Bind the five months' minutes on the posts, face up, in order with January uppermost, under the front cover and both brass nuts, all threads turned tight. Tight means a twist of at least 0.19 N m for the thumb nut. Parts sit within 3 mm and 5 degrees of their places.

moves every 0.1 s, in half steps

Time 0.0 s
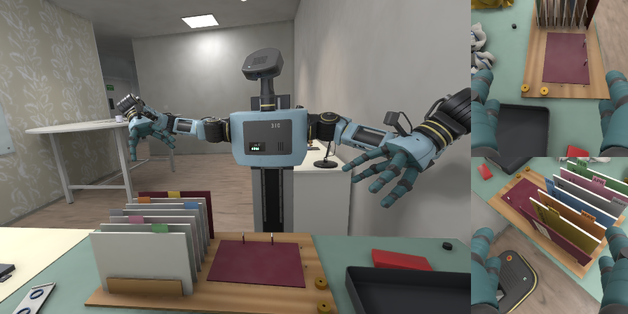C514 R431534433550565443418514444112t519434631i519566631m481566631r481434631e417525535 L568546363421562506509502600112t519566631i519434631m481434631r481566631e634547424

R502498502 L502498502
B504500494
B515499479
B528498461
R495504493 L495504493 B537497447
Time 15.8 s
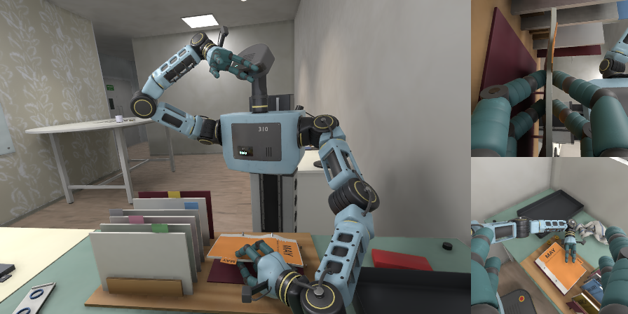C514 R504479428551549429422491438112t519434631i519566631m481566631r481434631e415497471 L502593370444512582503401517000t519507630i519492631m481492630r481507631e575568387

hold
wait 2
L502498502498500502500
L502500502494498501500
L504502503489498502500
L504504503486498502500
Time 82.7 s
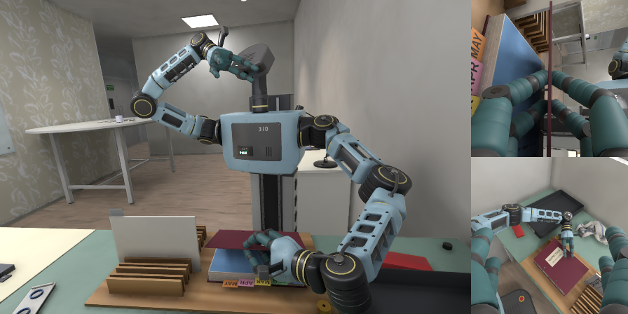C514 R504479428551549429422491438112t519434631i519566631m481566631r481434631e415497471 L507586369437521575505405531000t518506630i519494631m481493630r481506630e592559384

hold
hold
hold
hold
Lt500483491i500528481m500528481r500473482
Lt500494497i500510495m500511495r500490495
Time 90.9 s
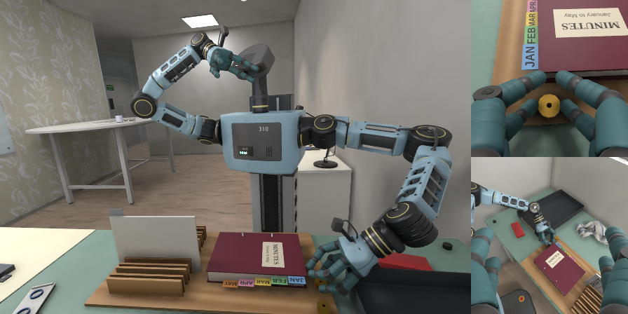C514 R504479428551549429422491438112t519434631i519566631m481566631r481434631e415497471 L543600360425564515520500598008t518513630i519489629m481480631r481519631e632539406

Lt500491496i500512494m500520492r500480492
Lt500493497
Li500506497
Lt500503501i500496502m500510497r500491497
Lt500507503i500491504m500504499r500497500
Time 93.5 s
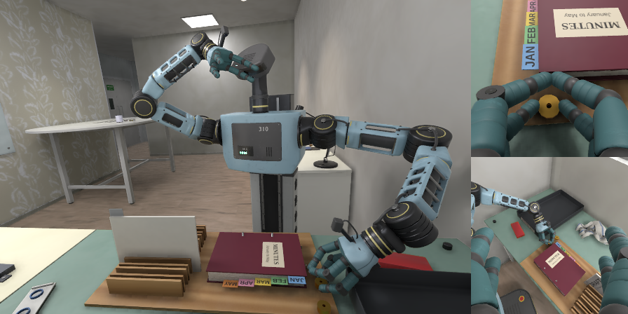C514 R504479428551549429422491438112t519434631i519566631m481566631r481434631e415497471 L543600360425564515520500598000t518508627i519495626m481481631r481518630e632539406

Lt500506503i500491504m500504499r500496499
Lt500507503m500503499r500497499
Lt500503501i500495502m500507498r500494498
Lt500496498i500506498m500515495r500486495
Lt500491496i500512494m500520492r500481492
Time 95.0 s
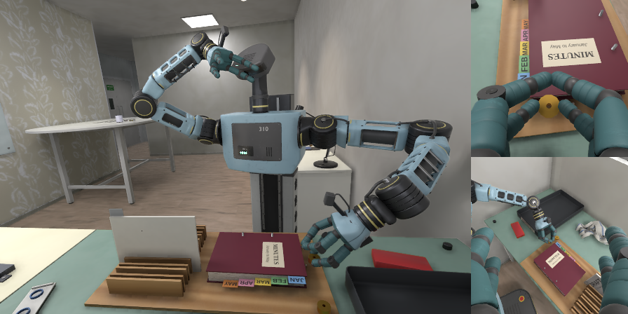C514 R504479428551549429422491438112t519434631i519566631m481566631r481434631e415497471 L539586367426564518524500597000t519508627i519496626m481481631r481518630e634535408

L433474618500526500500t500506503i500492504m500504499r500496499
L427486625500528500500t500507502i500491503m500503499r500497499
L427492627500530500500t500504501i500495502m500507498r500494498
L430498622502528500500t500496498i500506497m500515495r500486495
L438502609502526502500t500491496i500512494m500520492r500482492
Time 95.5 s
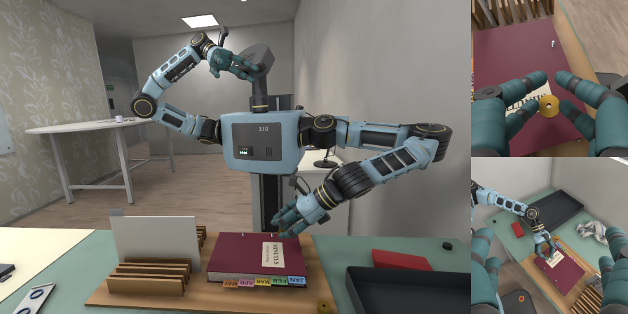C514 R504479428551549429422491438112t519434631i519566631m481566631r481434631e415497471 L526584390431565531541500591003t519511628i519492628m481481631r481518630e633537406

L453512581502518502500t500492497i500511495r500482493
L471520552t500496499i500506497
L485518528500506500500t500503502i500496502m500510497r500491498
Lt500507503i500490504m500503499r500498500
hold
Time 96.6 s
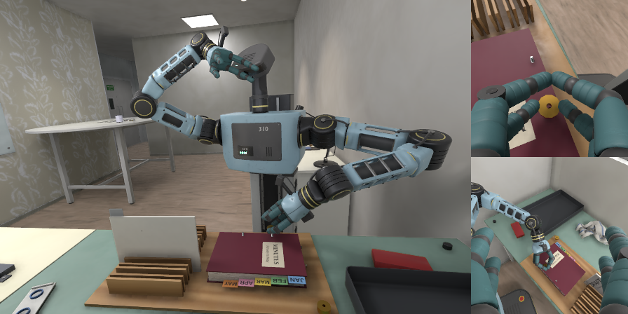C514 R504479428551549429422491438112t519434631i519566631m481566631r481434631e415497471 L521587399433564536547500588000t519509627i519495626m481481630r481518630e630541403

L502506502t500507503i500491504m500503500r500497500
L502508502t500504502i500494503m500506499r500495499
L502510502t500496498i500505498m500514495r500487495
L502510502t500491496i500512494m500520492r500481492
L502512502
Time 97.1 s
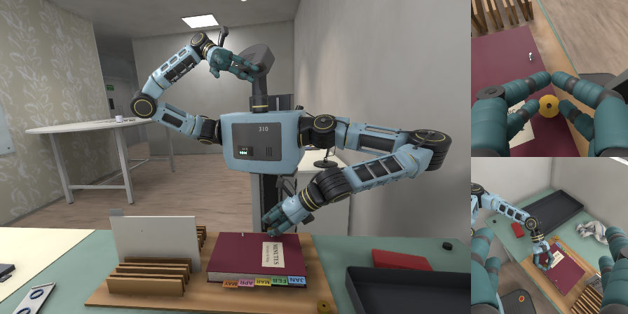C514 R504479428551549429422491438112t519434631i519566631m481566631r481434631e415497471 L521589399433564536547500588000t519508627i519495626m481482631r481518630e630541403

L500510502t500496499i500506497m500518493
L500510502t500502502i500497502m500510497r500490497
Lt500507503i500491504m500503499r500498499
hold
Lt500501500i500499500m500510497r500491497
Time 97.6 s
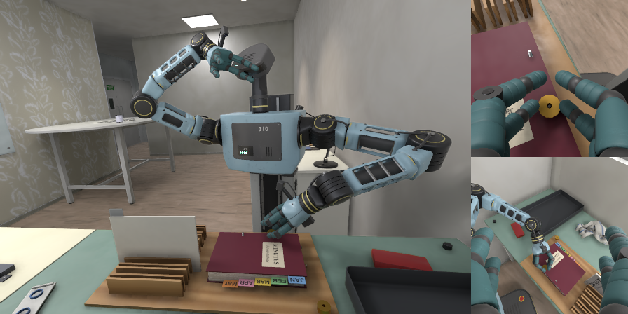C514 R504479428551549429422491438112t519434631i519566631m481566631r481434631e415497471 L521591399433564536547500588009t519514630i519489629m481481631r481519630e630542403

Lt500493497i500510496m500517494r500483494
Lt500491496i500512494m500519492r500481493
hold
Lt500497499r500482493
Lt500502500i500499500m500513495r500487495
Lt500510503i500489504m500502499r500498499
Lt500516504i500480505m500494501r500506501
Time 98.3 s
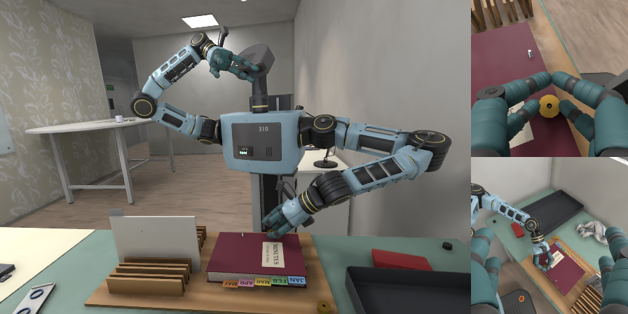C514 R504479428551549429422491438112t519434631i519566631m481566631r481434631e415497471 L521591399433564536547500588002t519511628i519493627m481482631r481519630e630542403

Lt500514503i500481505m500492501r500507501
Li500487502m500492500r500507500
Lm500496500r500504500
hold
hold
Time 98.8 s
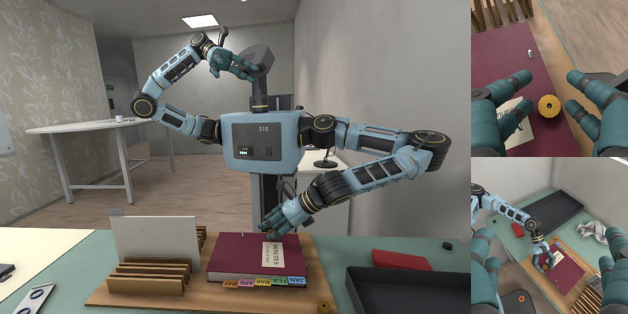C514 R504479428551549429422491438112t519434631i519566631m481566631r481434631e415497471 L521591399433564536547500588035t519525631i519474631m481474631r481526631e630542403

L500490502
L500478500
L507462485500494500500
L512454464500488498500
L524462431498478498500
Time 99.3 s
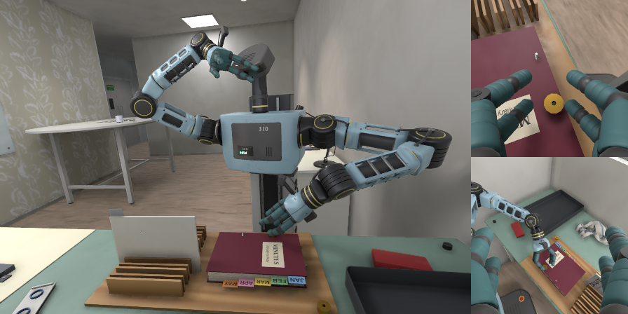C514 R504479428551549429422491438112t519434631i519566631m481566631r481434631e415497471 L522585395432565534544500590035t519525631i519474631m481474631r481526631e631540404

L531476402499470496500
L539490381499464496500
L541496373499462494500
L543500370497460493500
L544502368497460493500
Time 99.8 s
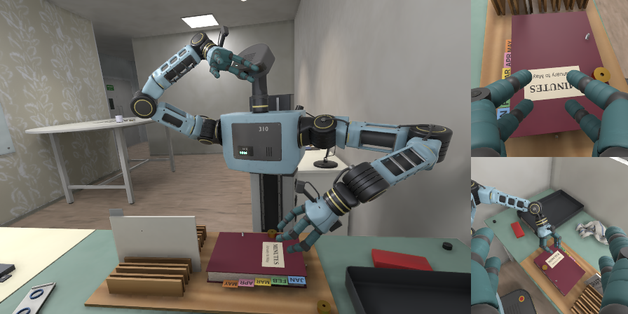C514 R504479428551549429422491438112t519434631i519566631m481566631r481434631e415497471 L529584375428567519525499597035t519525631i519474631m481474631r481526631e632537405

L544502368497458493500
L544502368497458493500e490500486
L540514379497462493500
L532526396497468493500
L523536429497476495500
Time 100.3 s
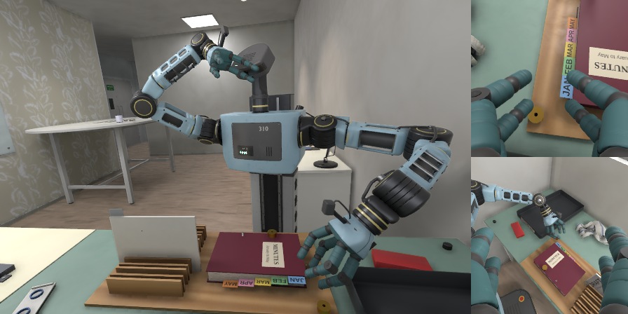C514 R504479428551549429422491438112t519434631i519566631m481566631r481434631e415497472 L537586348429570499498499600035t519525631i519474631m481474631r481526631e630538403

L513538460
L507530483
hold
hold
hold
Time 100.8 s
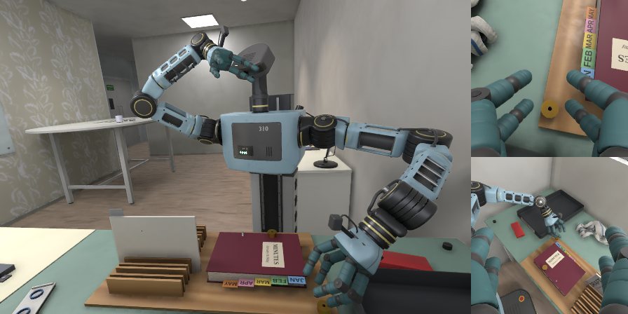C514 R504479428551549429422491438112t519434631i519566631m481566631r481434631e415497472 L538591344429571495494500600035t519525631i519474631m481474631r481526631e629539402

hold
hold
L499510504
L499522504
L499536504
L500544502
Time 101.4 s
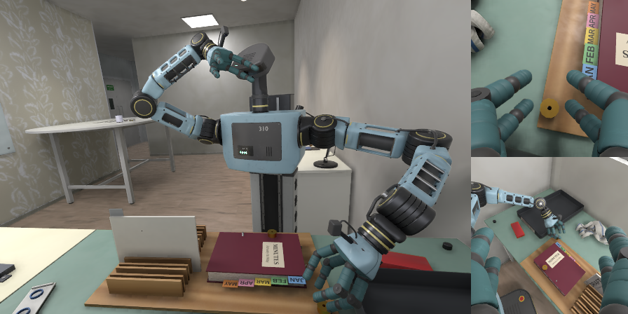C514 R504479428551549429422491438112t519434631i519566631m481566631r481434631e415497471 L538594344429571495494500600035t519525631i519474631m481474631r481526631e629540402

L500542502
L500536502
L500524502
hold
hold
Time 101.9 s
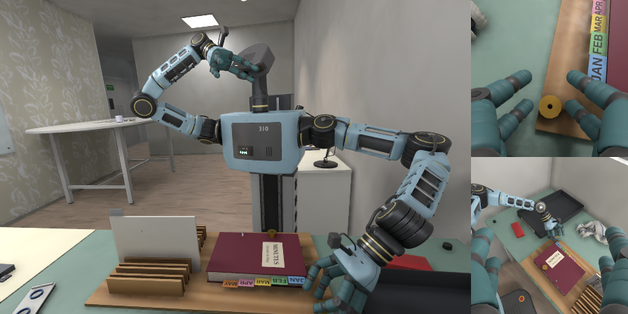C514 R504479428551549429422491438112t519434631i519566631m481566631r481434631e415497471 L538600344429571495493500600035t519525631i519474631m481474631r481526631e628542401

Lt500494500i500506500m500506500r500494500
Lt500498500i500502500m500502500r500498500
Lt500494498i500509498m500509498r500491498
Lt500495500i500505500m500505500r500495500
hold
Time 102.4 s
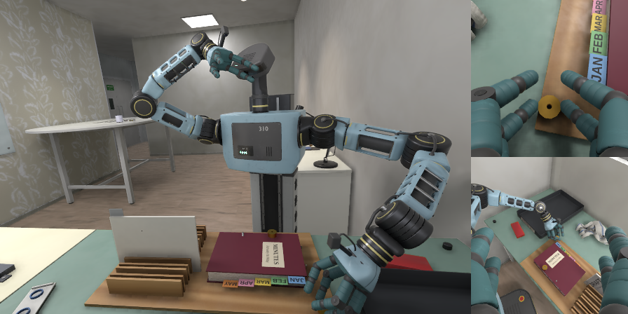C514 R504479428551549429422491438112t519434631i519566631m481566631r481434631e415497471 L538601344429571495493501600021t519518631i519481630m481480631r481520631e628542401

Lt500497501i500503501m500498501r500502501
Lt500496500i500504500r500502500
Lt500497499i500504499m500506498r500494499
Lt500493497i500511496m500515495r500485496
Lt500489495i500517492m500522492r500478492
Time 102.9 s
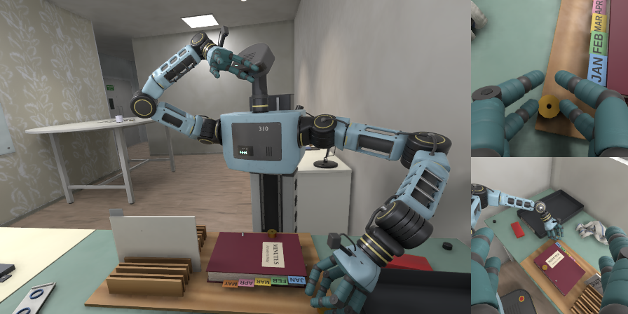C514 R504479428551549429422491438112t519434631i519566631m481566631r481434631e415497471 L538601344430571495493501600006t519511629i519489629m481481631r481518631e628542401

Lt500490496i500516493m500521492
Li500509496m500521492
Lt500499500i500503499m500517494r500484494
Lt500505502i500493503m500507498r500494498
Lt500506502i500492503m500506499r500495499
Lt500504502
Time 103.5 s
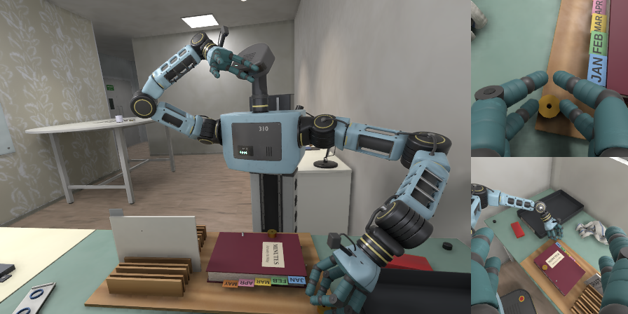C514 R504479428551549429422491438112t519434631i519566631m481566631r481434631e415497471 L538601344429571495493501600006t519512629i519490629m481481631r481519631e628542401

Lt500498499i500503499m500513496r500488496
Lt500492496i500512494m500520492r500480492
Lt500491496i500513494m500521491r500479491
Lr500480492
L500490502t500500501i500501500m500515495r500486495
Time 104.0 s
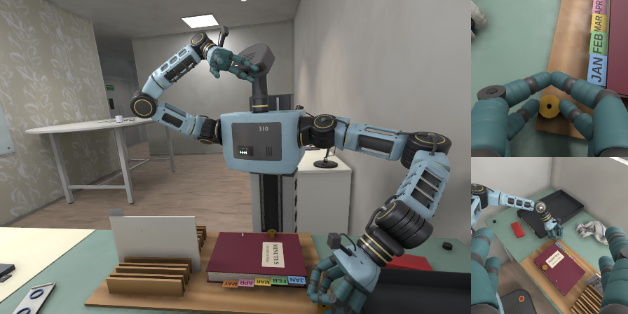C514 R504479428551549429422491438112t519434631i519566631m481566631r481434631e415497471 L538601344429571495493501600000t519507628i519495626m481482631r481518631e628542401

L500476502t500506502i500492503m500505498r500495498
L499448506t500506502r500495499
L496420510500502500500t500503501i500495502m500507498r500494498
L480414533500508500500t500496499i500505498m500514495r500487495
L456424565500518500500t500491496i500513494m500521491r500479491
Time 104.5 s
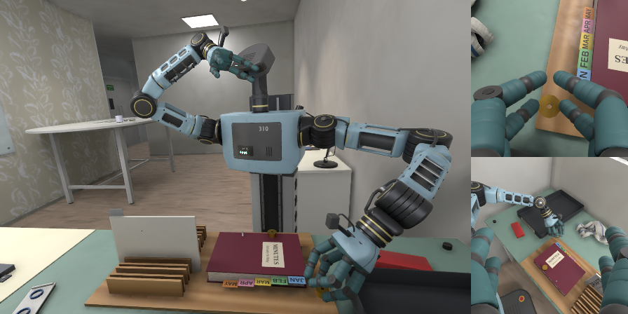C514 R504479428551549429422491438112t519434631i519566631m481566631r481434631e415497471 L538591345429571496494501600006t519511629i519490629m481481631r481518631e629539402

L435450594500526500500r500480492
L423472612500532500500t500495498
L418486622502534500500t500500501i500501500m500515495r500486496
L415492625502536500500t500506503i500492503m500505499r500495499
L415494625502536500500r500495499e467518468
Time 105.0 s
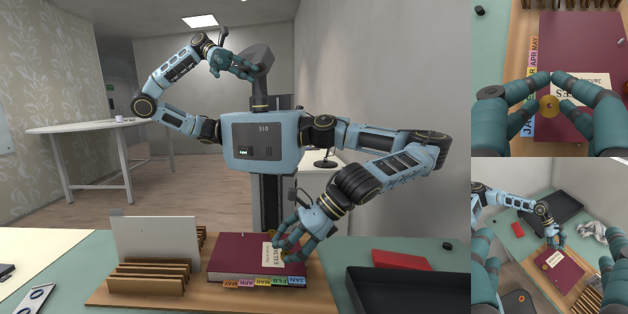C514 R504479428551549429422491438112t519434631i519566631m481566631r481434631e415497471 L522585368430571511516500599003t519510629i519492628m481481631r481519631e628540400

L415496627500536500500t500503501i500495502m500507498r500494498
L415496627500536500500t500496498i500505498m500514495r500487495
L415496627500536500500t500491496i500513494m500521491r500480492
L420498622500534502500r500480492
L425500613502532502500
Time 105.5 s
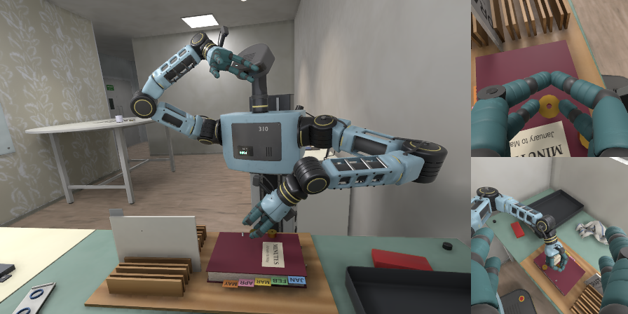C514 R504479428551549429422491438112t519434631i519566631m481566631r481434631e415497471 L506584392435571527539500592000t519507628i519495626m481482631r481518631e618545392

L442508589502526502500t499500500i500501500m500514495r500486495
L461518560t500506502i500492503m500505499r500496499
L480520533500510500500
Lt500503501i500495502m500507498r500494498
Lt500496499i500505498m500514495r500486495
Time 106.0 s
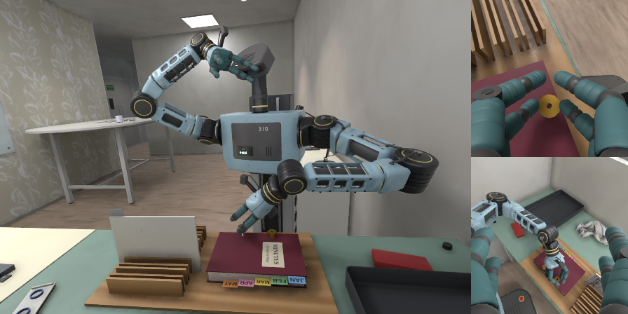C514 R504479428551549429422491438112t519434631i519566631m481566631r481434631e415497471 L499587402438571534548500588007t518512630i519489629m481481631r481519631e610550388

Lt500491496i500513494m500521491r500480492
Lr500480492
hold
Lt500500501i500501500m500514495r500486495
L502502502t500506503i500492504m500505499r500496499
L501506504i500492503
L501510504t500503501i500495502m500506498r500494498
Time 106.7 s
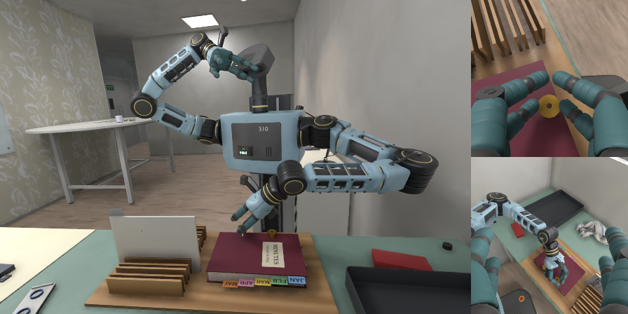C514 R504479428551549429422491438112t519434631i519566631m481566631r481434631e415497471 L499588402438571534548500588005t518512630i519490629m481481631r481519631e610550388

L499512504t500496498i500505498m500514495r500487495
L500512502t500491496i500513494m500521491r500480492
L500512502r500480492
L502512500
L502510502t500501500i500501500m500514495r500487495
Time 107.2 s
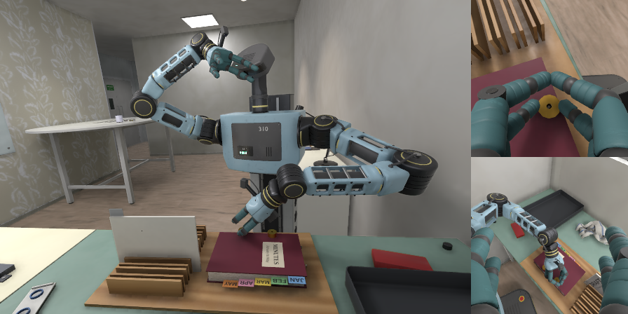C514 R504479428551549429422491438112t519434631i519566631m481566631r481434631e415497471 L499590402438571534548500588000t518507628i519495627m481482631r481518631e610551389

L502508502t500506502i500492503m500505498r500496499
hold
L500502502t500503501i500495501m500507498r500494498
Lt500496499i500505498m500514496r500487496
Lt500491496i500513494m500521492r500480492
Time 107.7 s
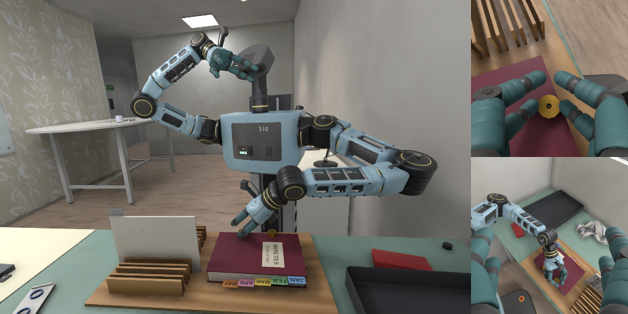C514 R504479428551549429422491438112t519434631i519566631m481566631r481434631e415497471 L499591402438571534548500588006t518511629i519490629m481481631r481518631e610552389

hold
Lt500495498
Lt500499500i500503499m500517494r500484494
Lt500508502i500492502m500506498r500495498
Lt500516503i500482504m500495500r500505500
Lt500516503i500480504m500493500r500508500
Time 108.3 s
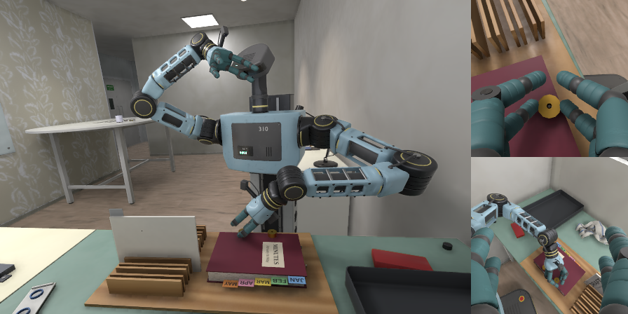C514 R504479428551549429422491438112t519434631i519566631m481566631r481434631e415497471 L499591402438571534548500588017t518518630i519485629m481480631r481520631e610552389

Lm500492500r500508501
Li500493501m500495500r500505500
Lt500502500m500498500r500502500
Rt500502500i500498500m500498500r500502500
R500508500501498504500t500512500i500488500m500488500r500512500 L502490502
R498520498502494511500 L502478500t500497500i500502500m500502500r500498500
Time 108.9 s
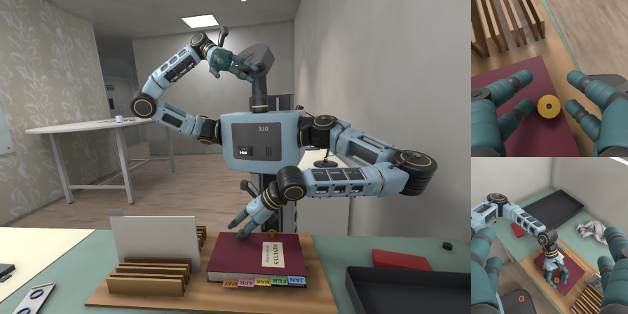C514 R504479428551549429422491438112t519436631i519564631m481564631r481436631e415497471 L499591402438571534548500588034t518526631i519475631m481474631r481526631e610552389

R497538493504490521500t500511500i500489500m500489500r500511500 L513466486500498502500t500488500i500511500m500512500r500488500
R494554489505486529500t500511499i500490499m500490499r500510499 L526458466501496504500t500491500i500508500m500509500r500491500
R493572483506482536500t500511500i500489500m500489500r500511500 L548464437503494507500t500496498i500507498m500507498r500493498
R494588479508478538500t500511500i500489500m500489500r500511500e495524481 L564476412505492507500t500497500i500504500m500505500r500495500
R492600474510478538500t500512500i500488500m500488500r500512500 L578488394505490509500t500495499i500505498m500506498r500494498
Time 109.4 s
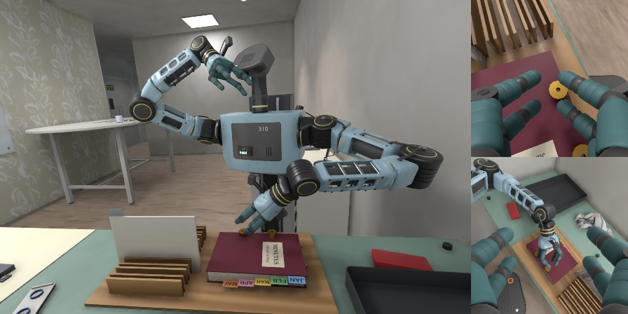C514 R503489426548559435430481431075t519455631i519547631m481547631r481453631e415500468 L504585396436569533546500589017t518517630i519484630m481483630r481517630e616548391

R490608474510476538500t500512500i500489500m500489500r500511500 L583496385505488509500t500501501i500499501m500499501r500501501
R490612474510476538500t500512500i500489500m500489500r500511500 L586500383504488511500t500499499i500503499m500503499r500497499
R490614474510474538500t500512500i500488500m500488500r500512500 L585502385504488511500t500500501i500498501m500499501r500501501
R493614472512474537500t500505500i500488500m500488500r500512500 L574512401503490509500t500497499i500503499m500503499r500497499
R493616472512472535500t500505500i500494500m500494500r500506500 L558528427503492507500t500493498i500509497m500510497r500490497
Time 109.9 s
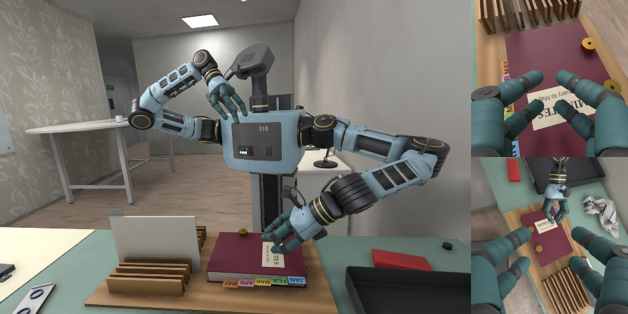C514 R501510420540574446449470420040t519473631i519530632m481530632r481470632e414507463 L519585374429564530539500592012t518514631i519486630m481486630r481514630e624544397

R493616472512472535500t500502499i500498499m500498499r500502499 L535538453t500501500i500499501m500499501r500501501
R491616472512470535500t500508498i500491497m500491497r500509497 L518540477i500498502m500497502r500503502
R493616472513470533500t500502499i500497499m500497499r500503499 L507530493t500504502m500495502r500505502
R493616470513470533500t500505499i500491498m500491498r500509498e511534470 Li500498501
R493616470513470531500t500497501i500502501m500502501r500498501 L500506502e500496498
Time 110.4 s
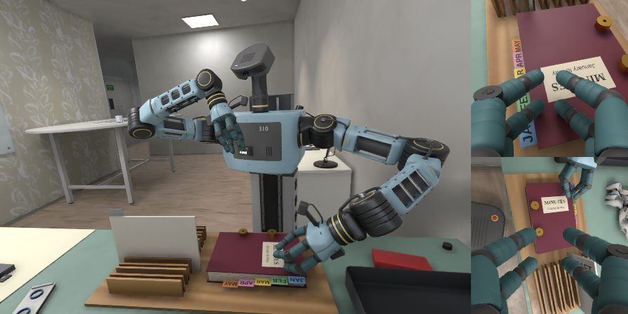C514 R500533414531586460473468409026t519479630i519522630m481522630r481478630e415515457 L525591366427561529537500593011t518514631i519487631m481487631r481513631e624546398

R493616470515468531500
R493616470515468529500
R495616469516468527500
R495618469516468527500
R497618469518466525500
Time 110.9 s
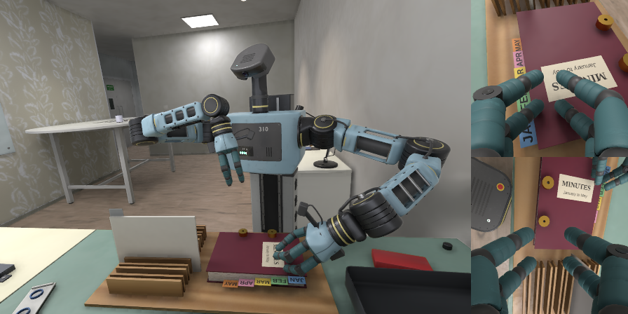C514 R498556408520595475499475403030t519477631i519523631m481523631r481477631e419523450 L525592366427562529537500593012t518514631i519486631m481486631r481514631e624545398

R497616471518466525500
R497612471518466524500
R497604471518466524500
R499594473519466522500
R500576480517468519500
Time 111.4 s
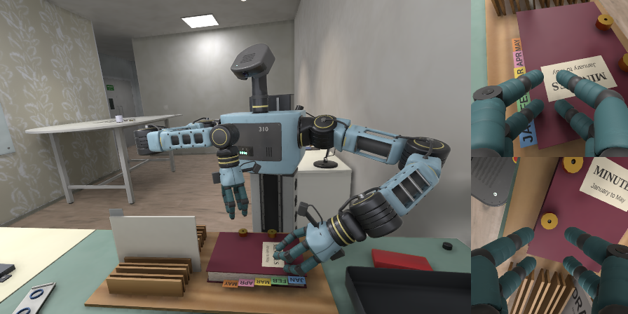C514 R498580401507599493527491404030t519477631i519523631m481523631r481477631e427530442 L525592366427562529537500593012t518514631i519486631m481486631r481514631e624545398

R499560484516474515500
R500540490510482510500
hold
hold
hold
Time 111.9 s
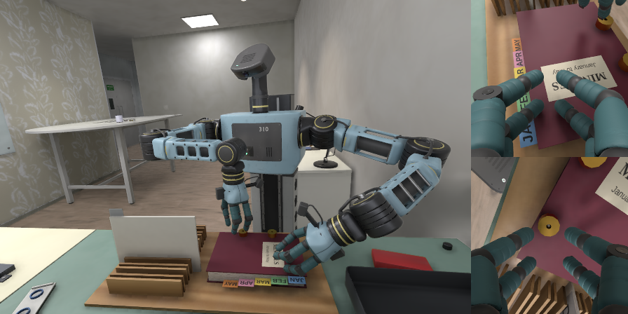C514 R497588399500600500538500408030t519477631i519523631m481523631r481477631e432532439 L525592366427562529537500593012t518514631i519486631m481486631r481514631e624545398

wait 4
R495498503
hold
hold
hold
R500500502
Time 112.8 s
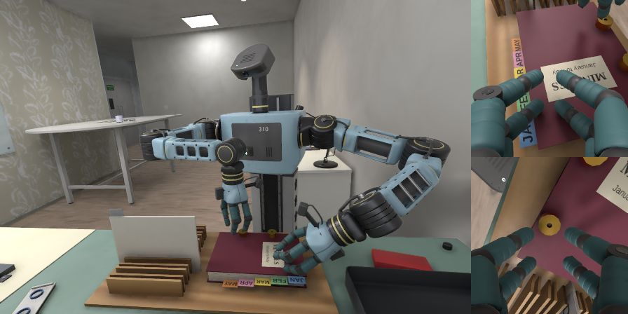C514 R497588399500600500538500408030t519477631i519523631m481523631r481477631e431532439 L525592366427562529537500593012t518514631i519486631m481486631r481514631e624545398

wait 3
L500502502
L500504502
L499508504
L499508504
L499508504
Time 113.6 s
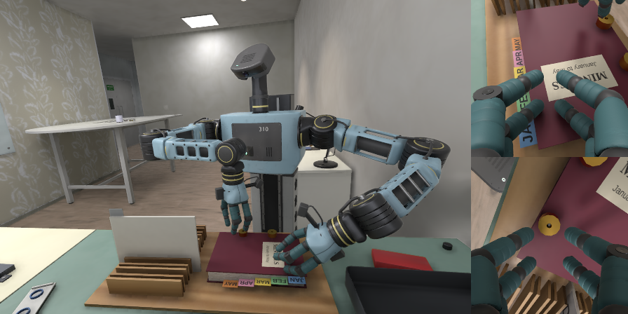C514 R497588399500600500538500408030t519477631i519523631m481523631r481477631e432532439 L525592366427562529537500593012t518514631i519486631m481486631r481514631e624545398

hold
hold
R500504502500504500500
R500508502500508500500
R499514504500516500500
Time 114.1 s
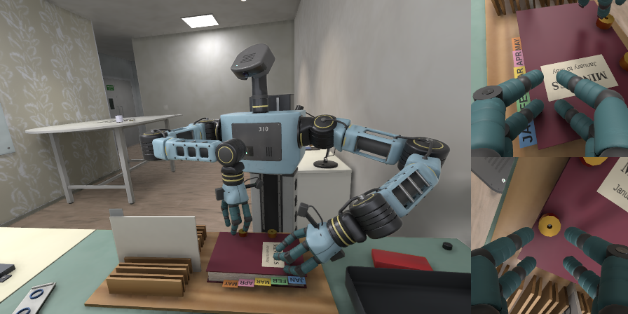C514 R497589399500600500537500407030t519477631i519523631m481523631r481477631e432533439 L525592366427561529537500593012t518514631i519486631m481486631r481514631e624545398

R499518506500520500500 L500506502r500501501
R499524506500518500500
R499528504 L500504502
R500528502
R498524500
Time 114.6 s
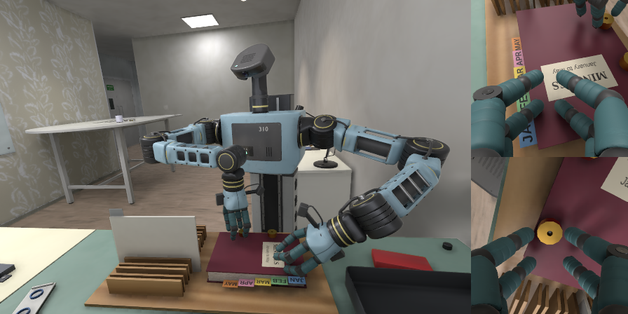C514 R497594400500600500528500404030t519477631i519523631m481523631r481477631e432535439 L525592366427562529537500593012t518514631i519486631m481486631r481514631e624545398

R498516502 Lm500500501
hold
R500504502 L499504504
hold
hold
R500498502498502500500 Lm500499500
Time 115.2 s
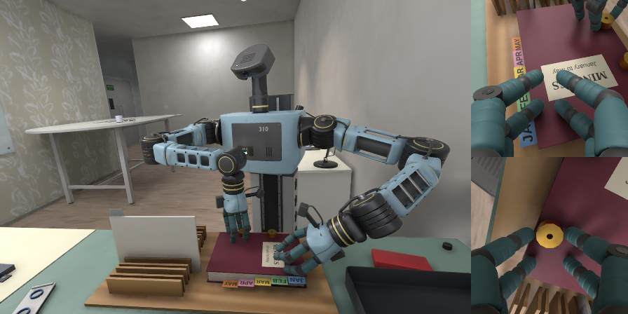C514 R497595400500600500528500404030t519477631i519523631m481523631r481477631e432536439 L525592366427562529537500593012t518514631i519486631m481486631r481514631e624545398

R500496502t500505500i500495500m500495500r500505500 Lr500501500
Rt500511500i500489500m500489500r500511500
R500496500t500511500i500489500m500489500r500511500
Rt500507497i500487496m500488496r500512496 Lr500502501
Rt500519490i500469483m500474485r500526485
